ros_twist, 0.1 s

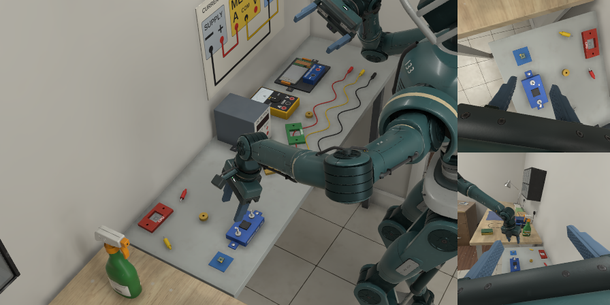R 372 43 457, 35 93 -7, 87 -29 40, 110. L 425 437 168, 27 15 -95, 81 -58 13, 58. Base. Camera -97 1224 1214, 40 -62 -67, -87 -48 -9

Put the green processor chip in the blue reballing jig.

right_twist: {linear: {x: 0.000, y: 0.000, z: 0.000}, angular: {x: 0.00, y: 0.00, z: 0.00}}
right_gripper: {position: 0.110}
left_twist: {linear: {x: 0.047, y: 0.155, z: -0.216}, angular: {x: 0.23, y: 0.29, z: 1.30}}
left_gripper: {position: 0.053}
cmd_vel: {linear: {x: 0.000, y: 0.000}, angular: {z: 0.00}}
